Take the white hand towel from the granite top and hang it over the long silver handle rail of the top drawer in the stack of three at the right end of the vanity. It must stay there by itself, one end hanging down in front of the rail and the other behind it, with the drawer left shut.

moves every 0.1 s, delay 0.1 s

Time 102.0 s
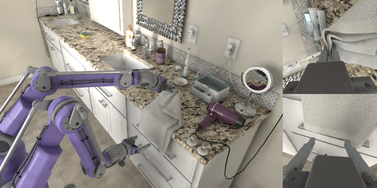C535 R507710443556542571578500438080e446601372 L547650483566557549454582466009e406603425

R514500511500510500500 L503497502
R516499515500511500500 L503497503
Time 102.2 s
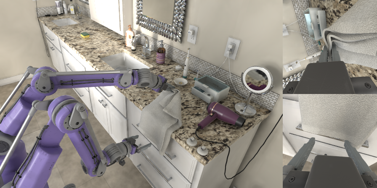C535 R509710444560542568575500434080e445601373 L548650484566557549454582466009e406603425

R520499517500512500500 L504496504
R524499519500512500500 L504495503
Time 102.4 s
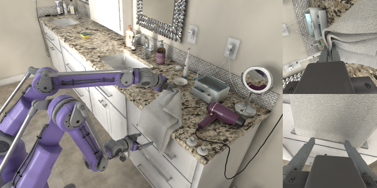C535 R514710449567543561568500426080e444602376 L548649484566557549454582466009e407604426

R527499520501510500500 L503497502
R527499519501507500500
